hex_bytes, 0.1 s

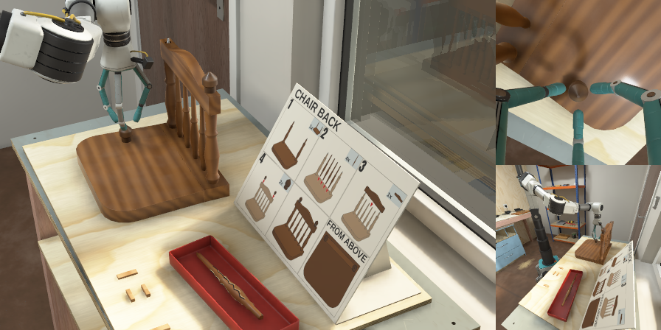R -293 919 1630, 0 100 0, -86 0 -51, 39, tips 0 -27 199, 22 13 199, -22 13 199. Base. Camera 1018, 0 54 84, 100 0 0

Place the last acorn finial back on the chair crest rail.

809805853800800800BFF800800800800800800800800800800800800
